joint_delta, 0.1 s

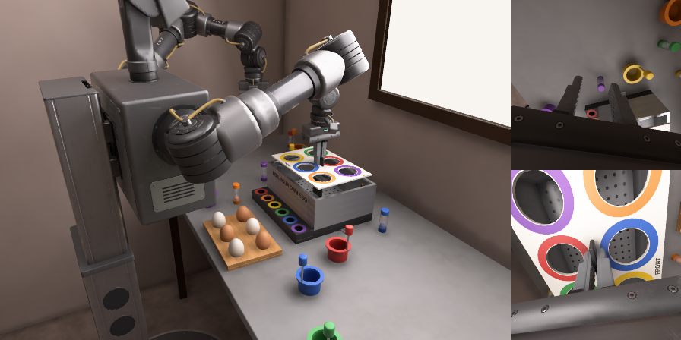R joints 111 -1 -115 81 -69 25 86, 555 -29 976, 0 -1 -100, -100 7 0, 6. L joints 128 36 -129 101 -70 26 24, 530 331 1045, 1 0 -100, 82 -58 0, 40. Torso joints 714. Base. Camera -162 -864 1459, 45 78 -43, 86 -51 -2

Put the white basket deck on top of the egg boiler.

R492495493498512494512494 L501500500501500500500500 B500500500
